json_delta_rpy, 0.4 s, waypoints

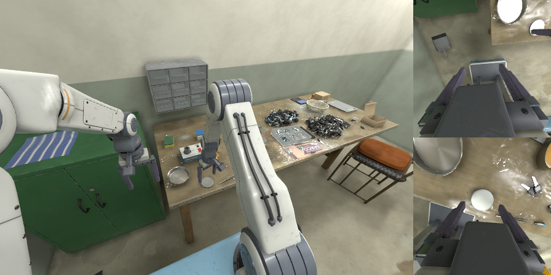R 708 -220 820, 6 2 -100, 25 -97 0, 80. L 630 52 1011, 0 0 -100, 0 -100 0, 80. Camera 240 -32 1472, 73 -29 -62, -37 -93 0

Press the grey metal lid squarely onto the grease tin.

{"right": {"position": {"x": 0.3, "y": -0.5, "z": -6.9}, "rotation": {"roll": 0.0, "pitch": -0.1, "yaw": 0.0}}, "left": {"position": {"x": -0.1, "y": 0.0, "z": 0.1}}}
